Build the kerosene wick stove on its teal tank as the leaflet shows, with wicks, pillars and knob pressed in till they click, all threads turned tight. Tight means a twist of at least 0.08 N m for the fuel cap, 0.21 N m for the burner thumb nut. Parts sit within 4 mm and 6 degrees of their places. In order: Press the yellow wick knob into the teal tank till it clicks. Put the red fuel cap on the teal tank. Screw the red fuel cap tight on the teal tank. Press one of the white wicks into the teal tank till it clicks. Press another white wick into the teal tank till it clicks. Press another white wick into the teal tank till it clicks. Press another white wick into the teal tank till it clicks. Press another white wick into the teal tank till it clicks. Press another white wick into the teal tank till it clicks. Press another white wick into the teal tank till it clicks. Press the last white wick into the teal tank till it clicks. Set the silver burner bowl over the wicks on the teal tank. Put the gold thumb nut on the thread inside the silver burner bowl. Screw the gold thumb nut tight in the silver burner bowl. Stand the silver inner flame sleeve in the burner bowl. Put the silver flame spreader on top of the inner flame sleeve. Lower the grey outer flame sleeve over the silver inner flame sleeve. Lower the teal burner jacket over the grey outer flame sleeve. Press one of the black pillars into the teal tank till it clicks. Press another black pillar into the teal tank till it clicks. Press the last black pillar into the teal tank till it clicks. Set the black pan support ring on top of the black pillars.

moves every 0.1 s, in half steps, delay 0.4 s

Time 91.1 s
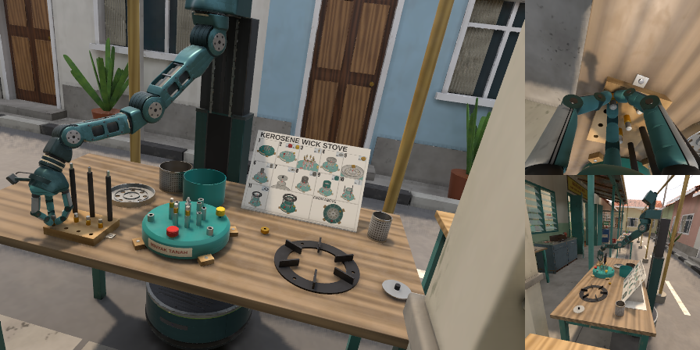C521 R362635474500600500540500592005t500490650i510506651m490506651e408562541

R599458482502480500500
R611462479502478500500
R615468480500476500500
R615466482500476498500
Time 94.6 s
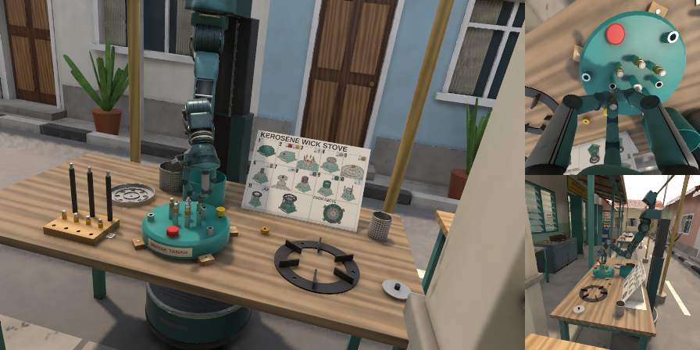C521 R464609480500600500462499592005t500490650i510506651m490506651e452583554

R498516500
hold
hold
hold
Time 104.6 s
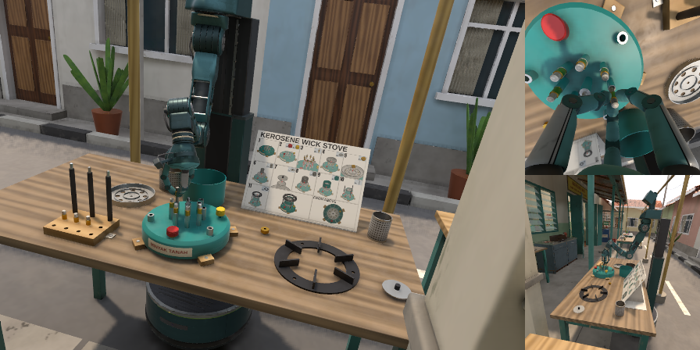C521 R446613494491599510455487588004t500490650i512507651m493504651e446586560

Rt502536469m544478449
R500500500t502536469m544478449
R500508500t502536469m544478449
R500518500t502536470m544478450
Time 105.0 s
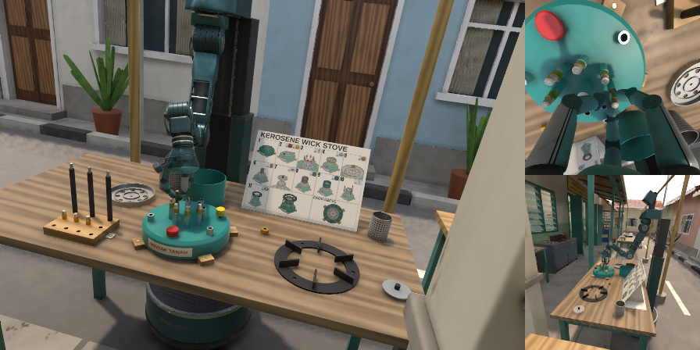C521 R446615494491599510455487588004t500490650i512507651m493504651e446587562

R500524500t502536470m544479450
R500526500t502536470m544479450
R500524500t502536470i454473438m544479450
R500528498t500537467i454473444m544475443
R500528498
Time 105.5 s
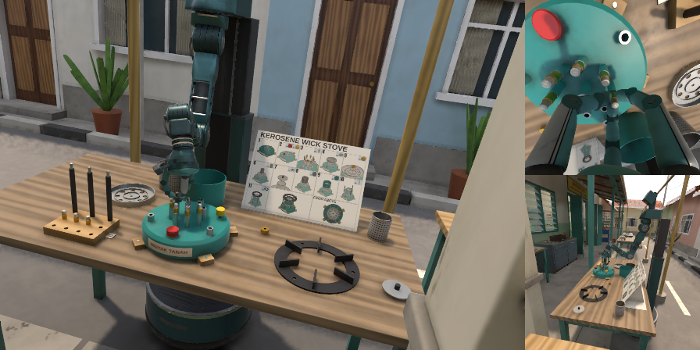C521 R446617494491599510455487588004t500490650i512507651m493504651e446587563

hold
R498526500
hold
hold
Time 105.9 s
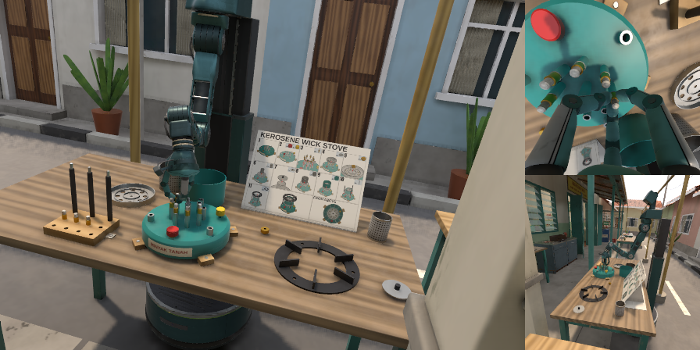C521 R446618494491599508455489589004t500491649i512507651m493504650e446587563

R498530498
R496534498
R496534498t500535470m542476446
hold
R492528497t500532473i450471442m540477448
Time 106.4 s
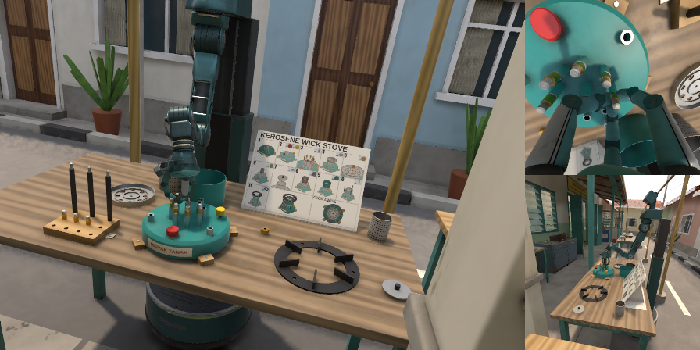C521 R446618494491599508455489589004t500492648i513508651m494504649e446587563

hold
R492526497t500525481i457475461m534480464
R492514497t500510494i482490491m514492490
R492502497t500500499i500500501m501500500
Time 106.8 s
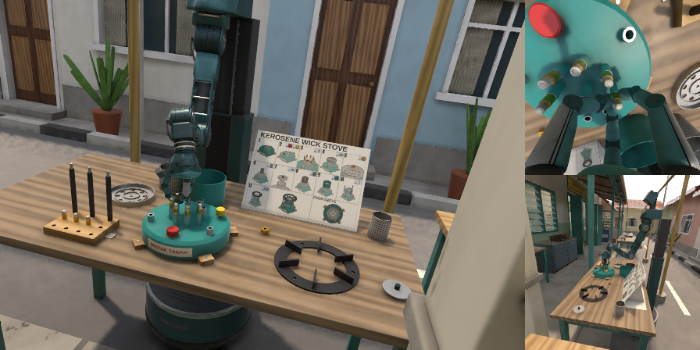C521 R447619494491599508455488589002t500495646i516509652m496502648e447587564

R492502497502500500500t500500499i501500500m500500499
Rt500500499m500500499
R492502501
Rm503498499
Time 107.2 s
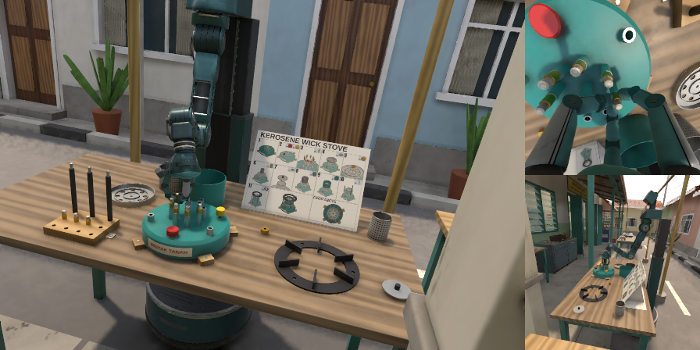C521 R447619494491599509455488589004t500493647i516509652m495503649e447587564

hold
Rm504498498
R494500500t500502499m505497497
R494488500
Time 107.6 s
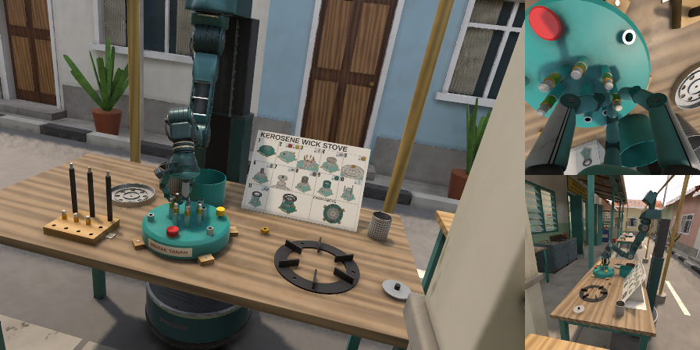C521 R446619493491599509455487588009t500491647i517510653m492505650e446587563

R494472500i501500499
R494448499i501500500
R492434497500502500500
R477440484500510500500i499499500m505497496
R457460471502516500500t500497502m495503501
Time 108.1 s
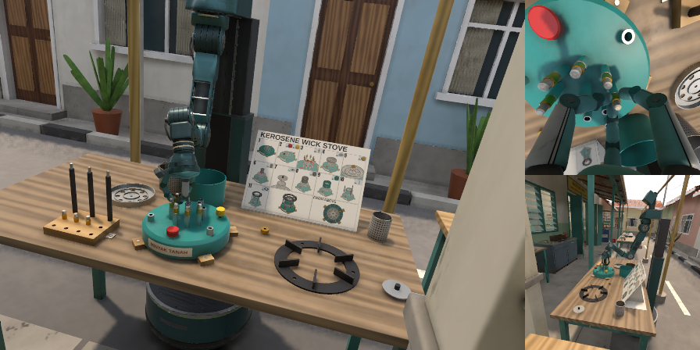C521 R446618494491599510455487588009t500490648i517510652m492505650e446587563

R430490454502526500500t500493504m492505503
R409510439502532500500t500492504m492505503
R398522432500536500500t500493503i500500501m494504503
R396524432500538498500t500496502
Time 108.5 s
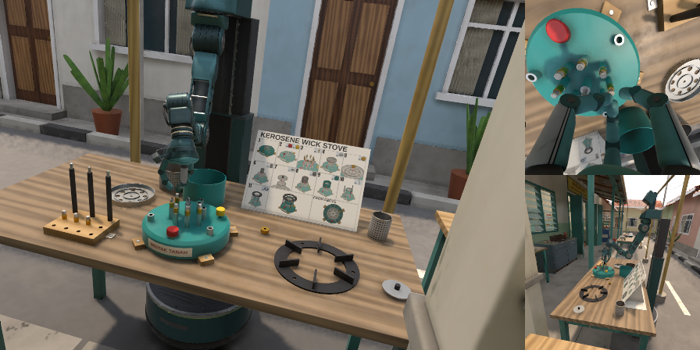C521 R444607492491599509457488590007t500491647i517510652m494504648e445585558

R392524435498538500500
R389524439498538500500t500499501
R384524454498536500500t500499500
R381524474498538500500
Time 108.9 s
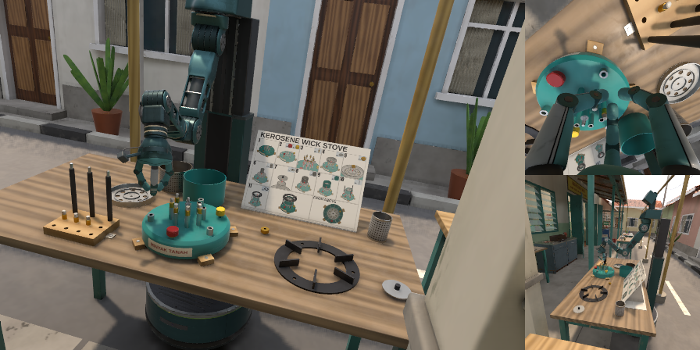C521 R428608481494599513477486596018t500483651i516509652m486508651e439579548

R388526507498536500500
R405530540498534500500
R432550556498530500500
R460568551500522500500
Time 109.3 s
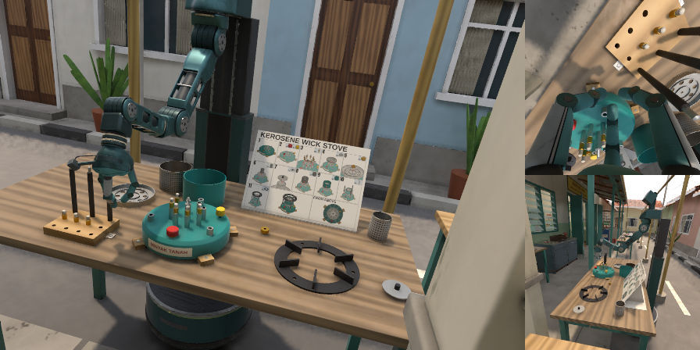C521 R406612470499599514502486599021t500481653i516509653m484509652e428570539

R483578534500512502500
R493572517500506502500t500502500i497498499m502499500
R500558504t500504500i495497499m504498500
R502542500t500504500i495497500
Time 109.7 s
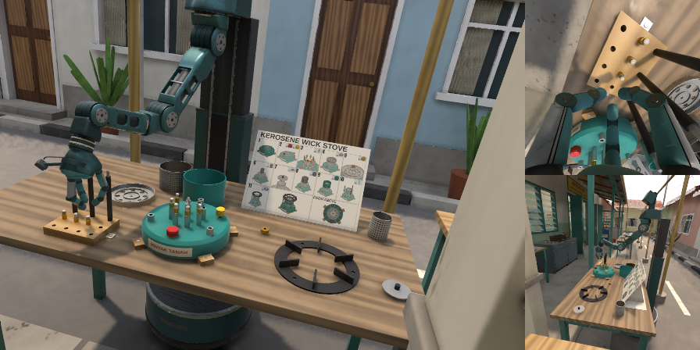C521 R386619475503599513526487596021t500481652i516509653m484509652e420570542

R502520500t500504500i496498500m504498500
R500506500t500504500i496498500m504498500
Rt500504500i499500500m504497500
Rt500508496i488493493m511493493
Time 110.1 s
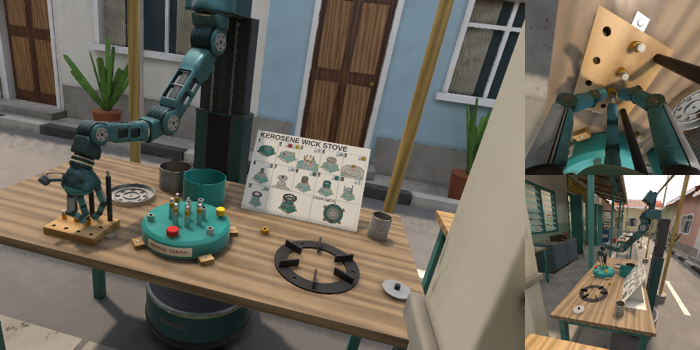C521 R384634480503599513532486594017t500483652i514508652m486508652e421573546

Rt500524484i467481473m532482473
Rt500537468i455474447m544475448
Rt500540464i454474440m545474441
Rt500539466m545474443
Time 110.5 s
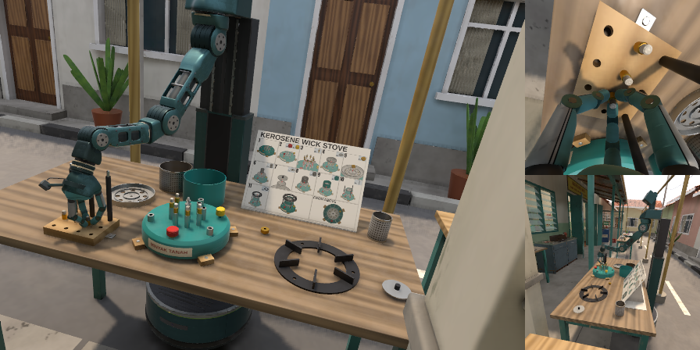C521 R384636479503599513532487594010t500487653i512507653m488507653e421573546

R500496500t500538466i455474441
R500486500
R500474498
R500456494500498500500
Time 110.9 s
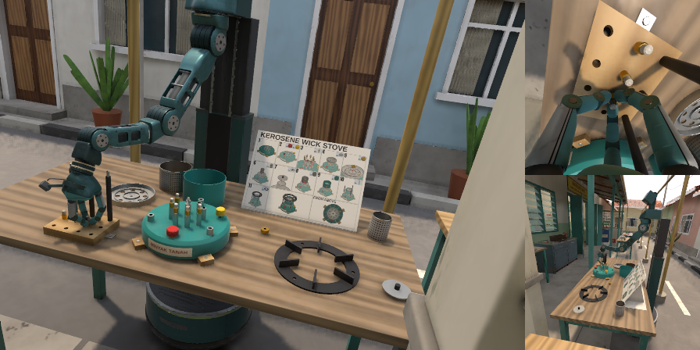C521 R384636479503599513532487594005t500489650i510506652m491505651e421573546

R503440490500494500500
R519426482500486500500
R542424478500480500500
R574434478500470500500
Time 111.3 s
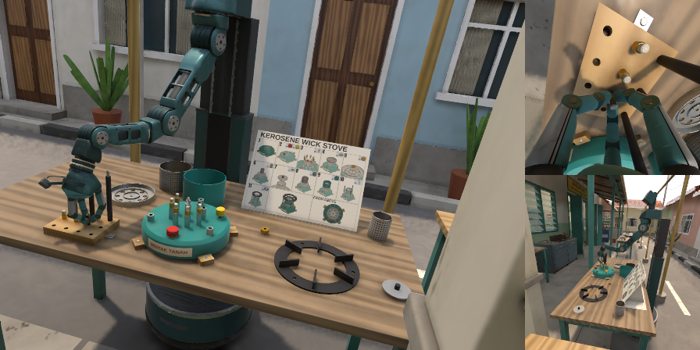C521 R384634479503599513532487594005t500490650i510505651m490506651e421573546

R599450480500460500500
R613462485500456500500
R617466488500454498500
R616468494500452498500
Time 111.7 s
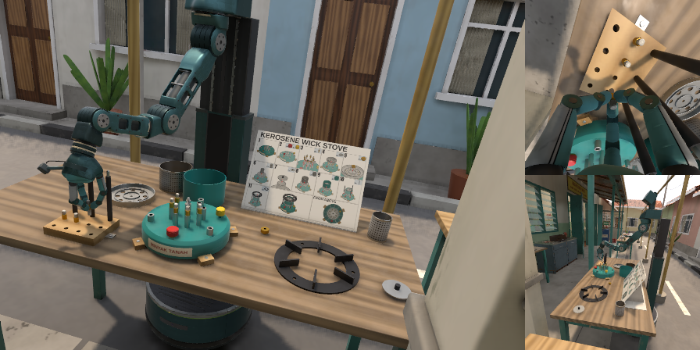C521 R388620476502599513524487596005t500490650i510505651m490506651e422571543

R614466500498450498500
R613466511498452498500
R612466521500452498500
R611464531500452498500
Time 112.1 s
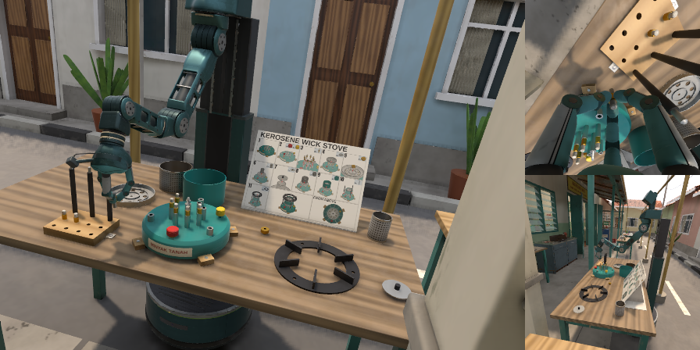C521 R409611473497599512495488599005t500490650i510505651m490506651e430573542

R609466537500452498500
R606466543500452498500
R604470545502452498500
R592484545502458498500t500537467m545475442
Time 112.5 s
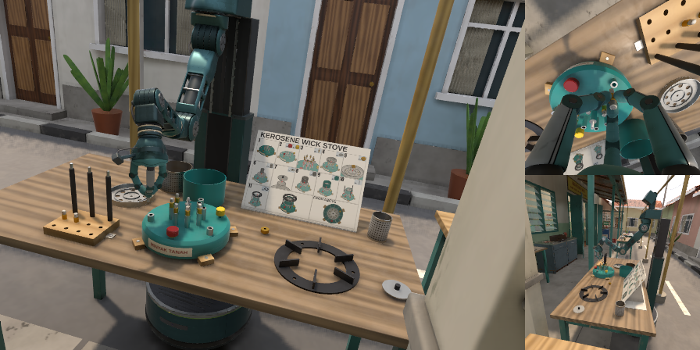C521 R432604475494599509461489591005t500490650i510505651m490506651e439576543

R579504538502466498500
R552534526502476498500
R527560514502484498500
R510560505500492498500
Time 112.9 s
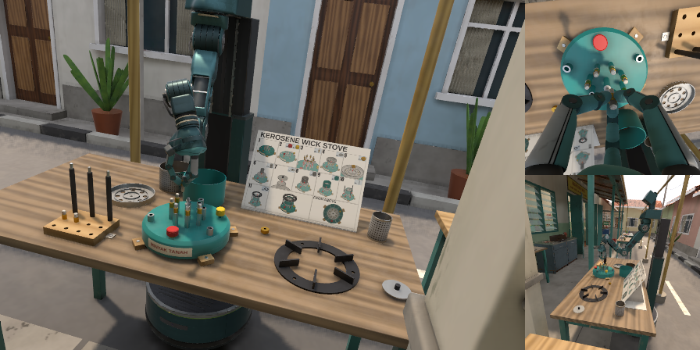C521 R454597483492599506432490573005t500490650i510505651m490506651e448578545

R502542500
Rt500537468m545475443
R498506500
R500500500
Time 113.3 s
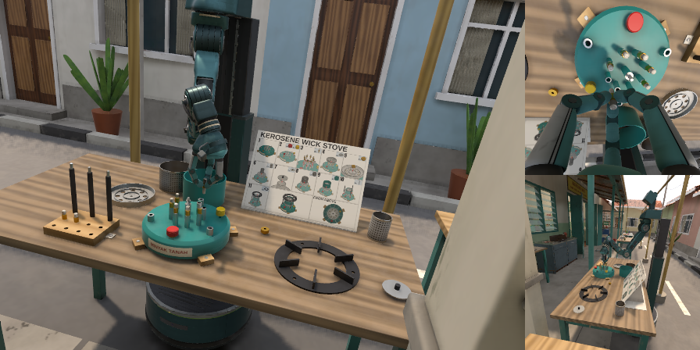C521 R466603489491599505419490558005t500489650i509505651m491505651e452581550

hold
hold
hold
Rm545475443
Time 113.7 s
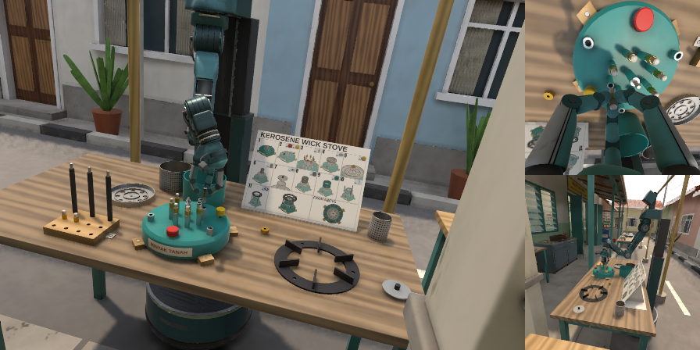C521 R466608489492600505419490557005t500489650i509505651m491505651e452582553

Rm545475443
Rm545475443
Rm545476443
R500502500i454475441m545476443
R498508500500500498500i454475441m545476443
R498516502498500498500i454475441m545476443
R498522502498500498500i454475441m545476443
R500526500i454475441m545476443
R500524500i454475441m545476443
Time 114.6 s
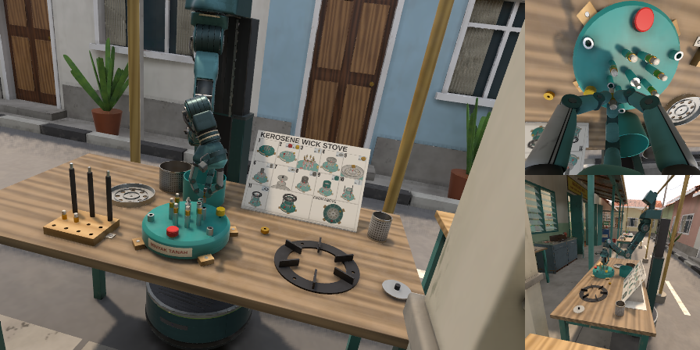C521 R466608489492600505419490558005t500489650i509505651m491505651e452582553

R500520500i454475441m545476443
R500514500i454475441m545476443
Ri454475441m545476443
Ri454475441m545476443
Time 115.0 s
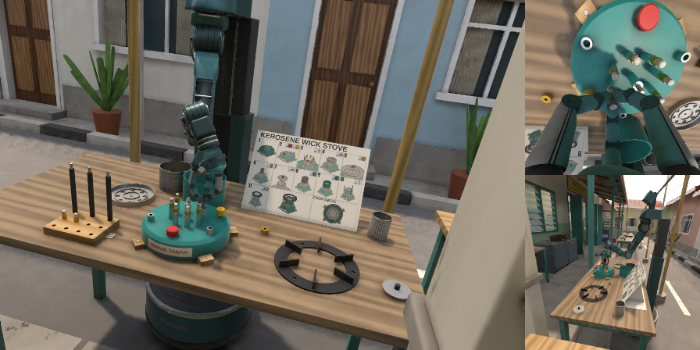C521 R466613489493600504419492558005t500489650i509505651m491505651e451584555

Ri454475441m545476443
R500500500i454475441m545476443
R500510500i454475441m545476443
R500520500t500537469i454475441m545476443
R500528500i454475441m545476443
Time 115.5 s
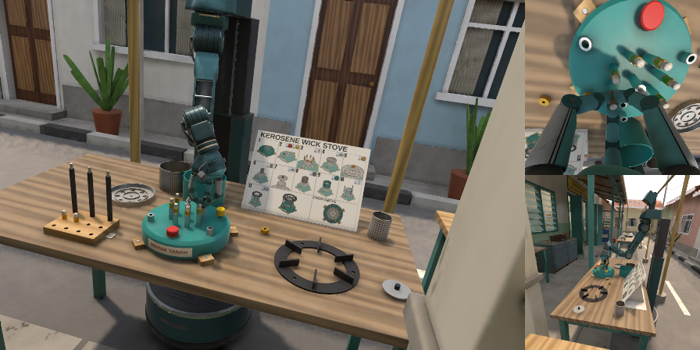C521 R466615489493600504419492558005t500489650i509505651m491505651e451584556

R500526500i454475440m545476442
R500530500i454475441m545476443
R500534498t500538466i455474442m544474444
R500534498
hold
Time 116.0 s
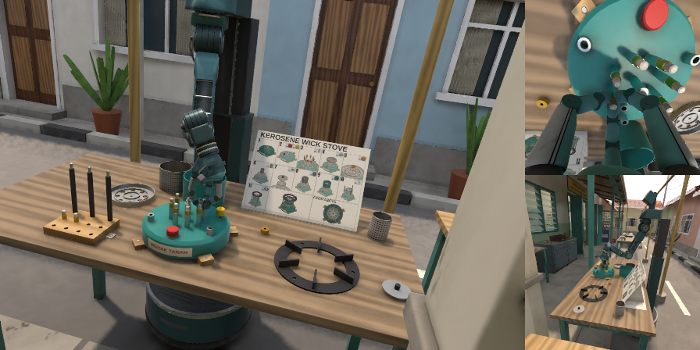C521 R466618489493600503419492558005t500490650i509505651m491505651e451585557

hold
R500516498t500521486i471483477m529483477
R500502498t500500501i499500500m501500500
R500502498t500499500i500500501m499500500
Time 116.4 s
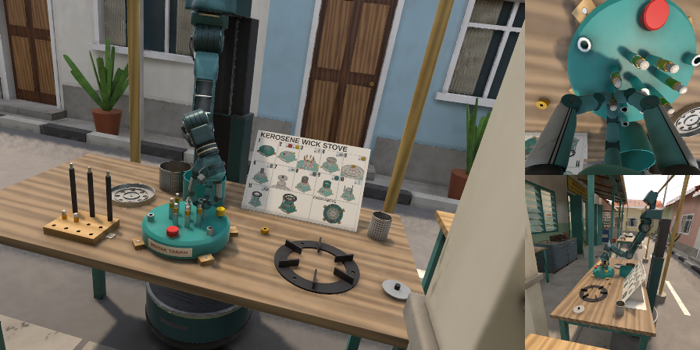C521 R466618489493600502419493558005t500490649i509505651m490506650e451585558

Rt500499500i501500500
Rt500499499i500500499m500500499
Ri500500499
Rm501499499
R500500500
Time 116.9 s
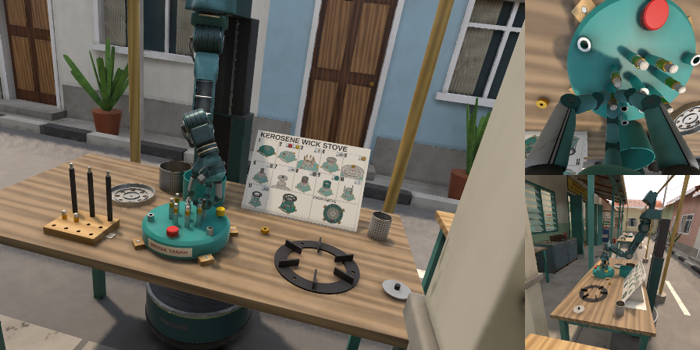C521 R466618489493600504419492558009t500488650i511506652m488507652e451585557

R500498500
R500488500i499500499m502499499
R500474500t500499500i500500499m501499499
R500452500
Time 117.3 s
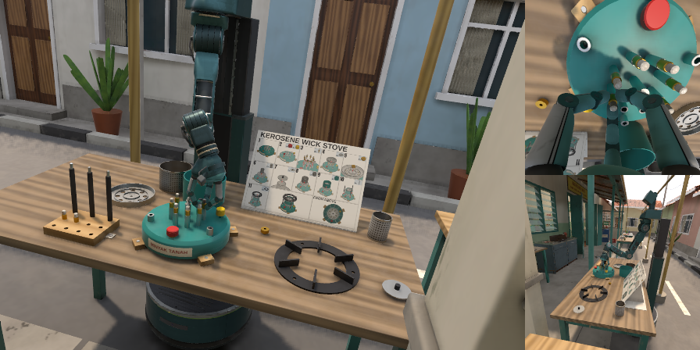C521 R466618489493600504419492558011t500487650i512507652m487507651e451585557

R498436498
R490426495500502500500t500498501i503502501m497502501
R475428490502506500500t500497502i504502501m496502501
R446454480502514500500t500496503m496502502
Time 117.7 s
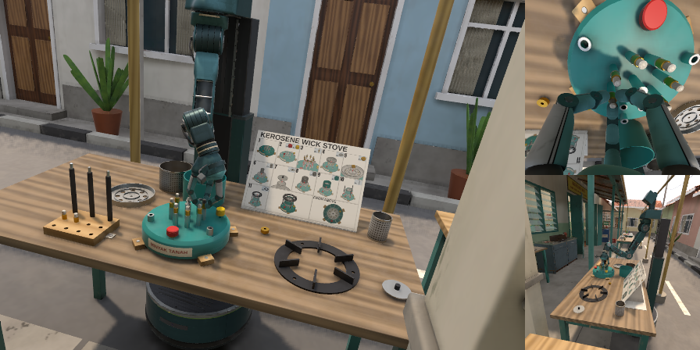C521 R466616489493600504419492558011t500486650i512507651m488507651e451584557

R419484471500522500500t500497502i503502501
R401508462500530500500m498501501
R394518459500534500500
R390524461502540502500
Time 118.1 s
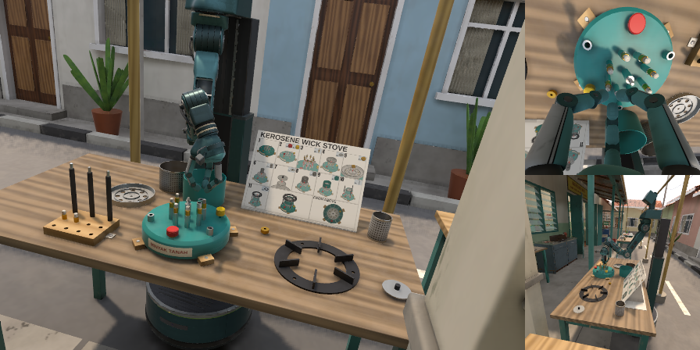C521 R464602488493600504420492559015t500484650i514508651m486508651e451581550

R389524465502546502500
R387524471500552502500
R386524477500554504500
R384524486502556504500
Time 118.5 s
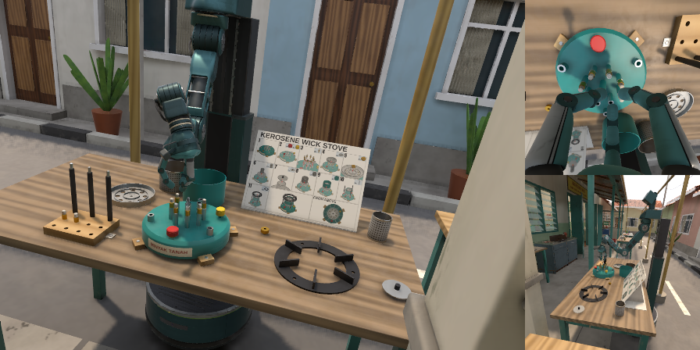C521 R446601481494600505432492573021t500481652i517510652m484509652e443578546

R383524494502558502500
R386524501502556502500
R384524510502554502500
R385522514502552502500
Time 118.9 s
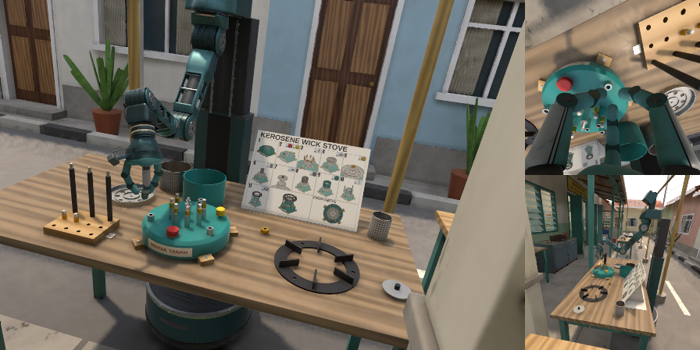C521 R423606475496600509462490592021t500481652i517510652m483510652e434575543

R385526518502548502500
R395534519500536502500
R411546521500526502500
R442558523500516502500
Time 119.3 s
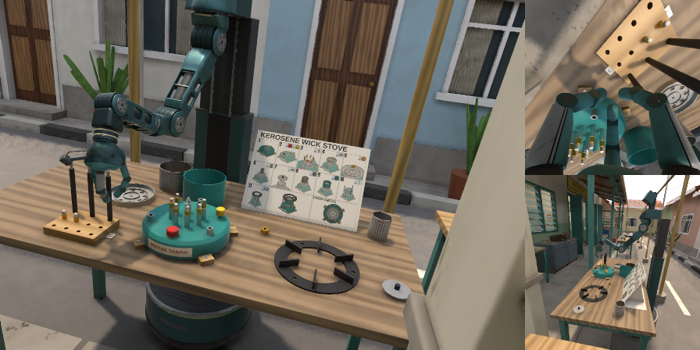C521 R399611475500599512500488599021t500481652i517510652m483510652e425572542

R474566520500508502500
R493566515
R501562508t500503500i498499500m502499500
R500550502t500505500i496498500m504498500
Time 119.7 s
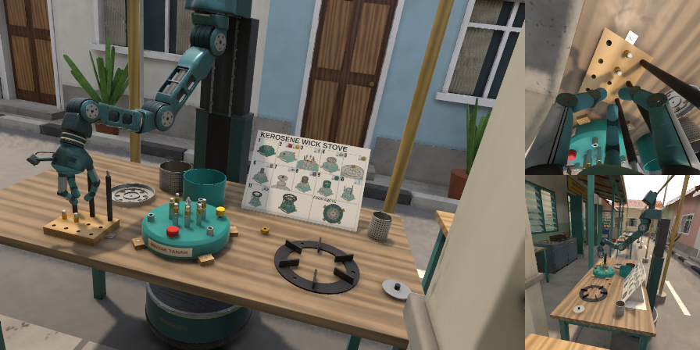C521 R378618479503599513528486595021t500481652i517510652m483510652e416568543

R500536500t500505500m504498500
R500518498t500505500i496498500m504497500
Rt500505500i496498500m504497500
R502502502t500504500i496498500m505497500
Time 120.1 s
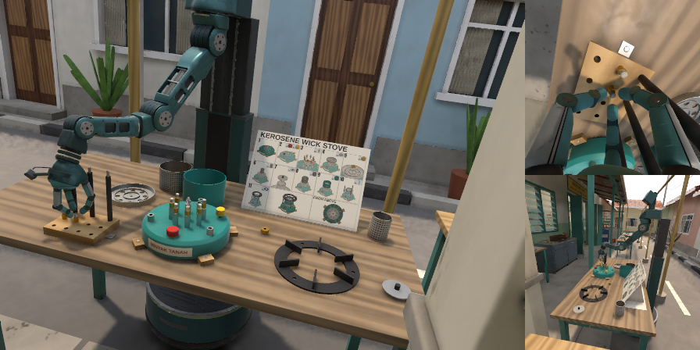C521 R374631482503599513531486594021t500482652i517510652m484509652e415570545

Rt500508496i489493494m512493493
Rt500525482i468482473m532481472
Rt500538466i456475448m544475447
Rt500540463i455474442m545474441
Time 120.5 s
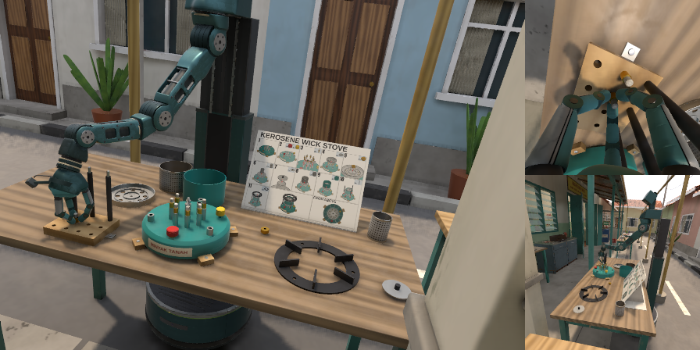C521 R374636481503599513531487594011t500488653i513507653m488507653e415569545

Rt500538465i455474444
R500496502t500536467m546474441
R500486500m546474440
R500474500t500536468
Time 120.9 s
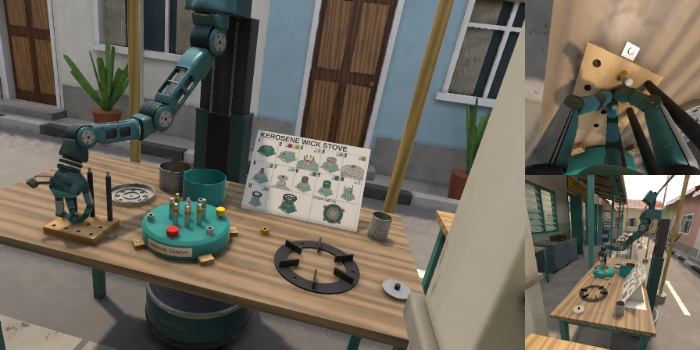C521 R374636482503599513531487594005t500491651i511506651m489506652e415570545

R501460494
R505452484500498500500
R523450466498490500500
R548452452500484500500
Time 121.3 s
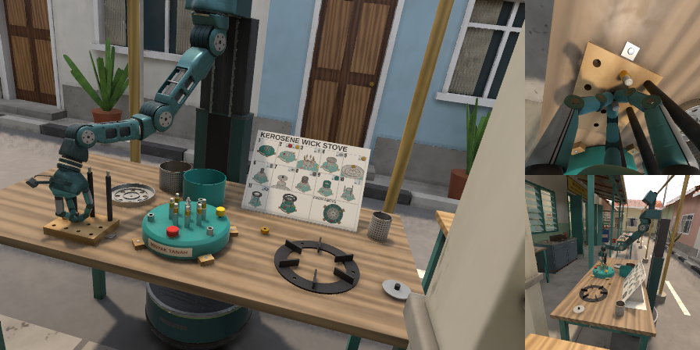C521 R374636482503599513531487594004t500493649i510506651m489506652e415570545

R578458449500478500500
R595458458500476500500
R607460487498474500500
R609458511498474498500
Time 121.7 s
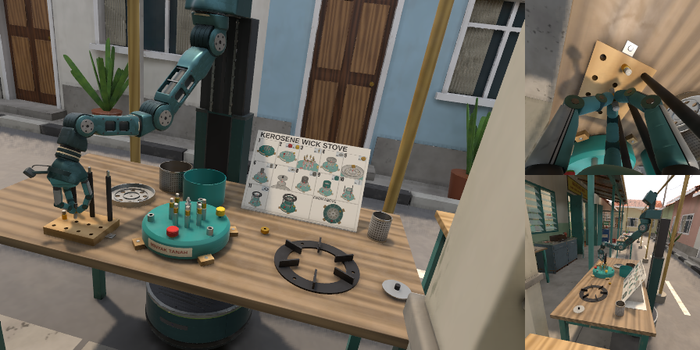C521 R376627478502599512529487595004t500493649i510506651m489506652e415568543

R609458531500474498500t500535469i455475445m546474439
R606456539500476498500
R604458547500476500500
R603458552500474498500i455476445m546474439
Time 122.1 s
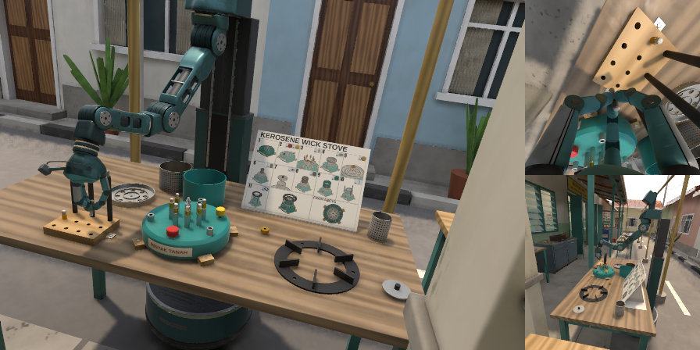C521 R394618470500599512513488598004t500493649i510506651m489506652e423570540

R601458554500474498500i455476445m546474439
R599458556500472498500i455476445m546474439
R599458556500472498500t500535470i455476445m547474439
R599460556500470498500i455476445m547474438
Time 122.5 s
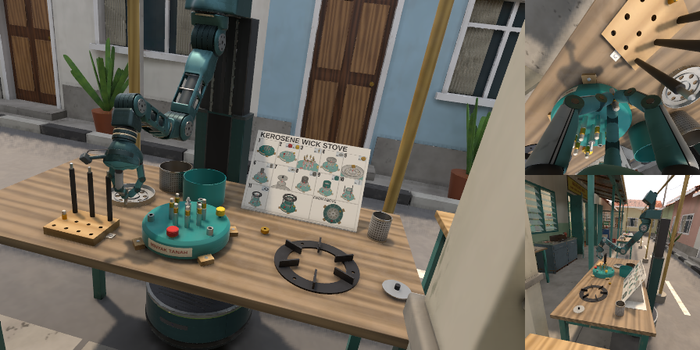C521 R415609478498599511495489599004t500493649i510506651m489506652e434577547

R591476551502472498500i455476445m547474438
R576496542502476498500i455476445m547474438
R552530528502484498500i455476445m547474438
R527556516500490500500i455476445m547474438
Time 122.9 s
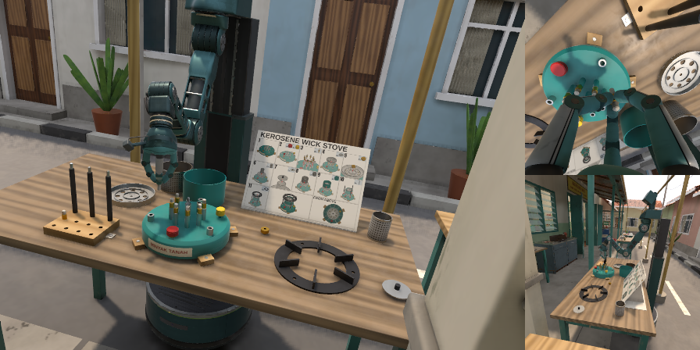C521 R436600489496600509476491597004t500493649i510506651m489506652e442582552

R511560507i455476445m547474438
R502542502i455476445m547474438
R500520498i455476445m547474438
Ri455476445m547474438
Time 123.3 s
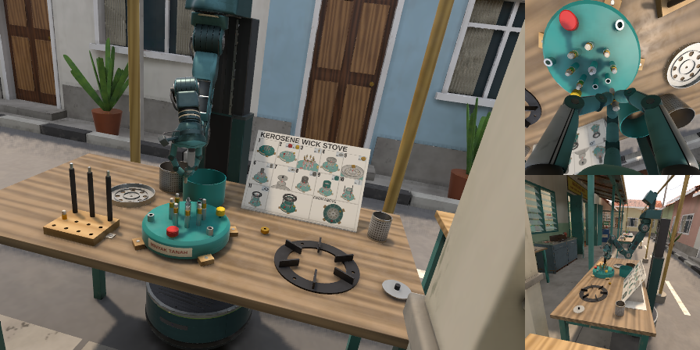C521 R451599497495600508460491591004t500493649i510506651m489506652e447585557

R500500500i455477445m547474438
Rt500534471i455477445m547474437
Ri455477445m547474437
Ri455477445m547474437
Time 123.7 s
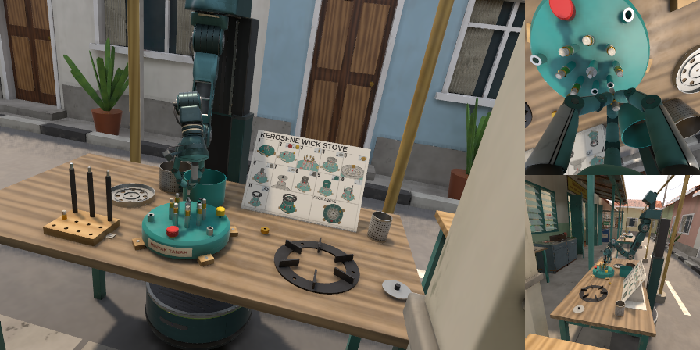C521 R453608498495600508458491590004t500493649i510506651m489506652e448587563

Ri455477445m547474437
Ri455477445m547474436
Ri455477445m547474436
Ri455477445m547474436
R500502500t499534472i455477445m547474436
R500510498506498500500i454477445m547474436
R502518496510498501500i454477445m547474436
R502524496t499534472i454477445m547474436
R500526498i454477444m547474435
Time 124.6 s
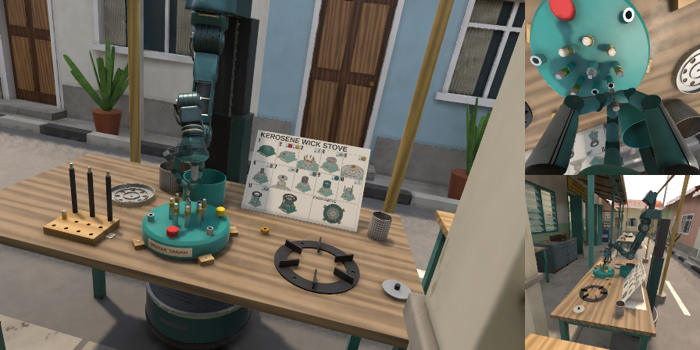C521 R453608498495600508458491590004t500493649i510506651m489506652e448587564

R500526502i454477444m547474435
R500522502t499533472i454477444m547475435
R500514500i454477444m547474435
Rt499533473i454477445m547475436
